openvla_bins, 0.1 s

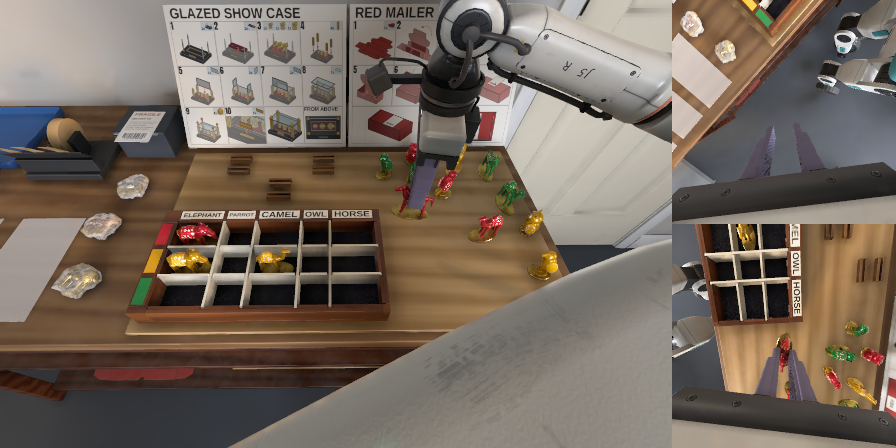R 131 -46 513, 0 61 80, 19 -78 59, 15. L -455 170 219, 0 61 79, 80 47 -36, 32. Base. Head -25 53. Camera 518, 0 -61 -80

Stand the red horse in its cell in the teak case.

124 128 128 128 145 150 0 128 128 128 128 128 128 65 128 128 128 128 128
